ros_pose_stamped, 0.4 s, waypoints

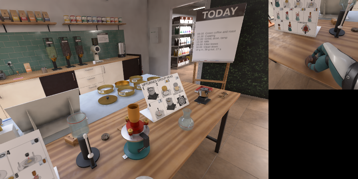R 624 -242 832, 41 47 -79, 75 -66 0, 17, tips 15 24 125, 15 69 125, 7 43 74, -10 40 66, -21 39 60. Base. Camera 438 -60 1380, 11 -92 -37, -99 -9 -7
pose: {position: {x: 0.6241, y: -0.2422, z: 0.8317}, orientation: {x: -0.860, y: -0.392, z: -0.298, w: 0.135}}
gripper: {position: 0.0172}
thumb: {thumb_x: 0.0152, thumb_y: 0.0241, thumb_z: 0.1246}
index: {index_x: 0.0150, index_y: 0.0692, index_z: 0.1252}
middle: {middle_x: 0.0066, middle_y: 0.0435, middle_z: 0.0740}
ring: {ring_x: -0.0097, ring_y: 0.0404, ring_z: 0.0658}
little: {little_x: -0.0214, little_y: 0.0390, little_z: 0.0596}
base: {forward: 0.0000, left: 0.0000, turn_left: 0.000}

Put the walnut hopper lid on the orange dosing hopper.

pose: {position: {x: 0.6242, y: -0.2414, z: 0.8312}, orientation: {x: -0.860, y: -0.392, z: -0.298, w: 0.135}}
gripper: {position: 0.0093}
thumb: {thumb_x: 0.0153, thumb_y: 0.0302, thumb_z: 0.1246}
index: {index_x: 0.0150, index_y: 0.0652, index_z: 0.1252}
middle: {middle_x: 0.0066, middle_y: 0.0435, middle_z: 0.0741}
little: {little_x: -0.0212, little_y: 0.0394, little_z: 0.0593}
base: {forward: 0.0001, left: 0.0002, turn_left: 0.000}
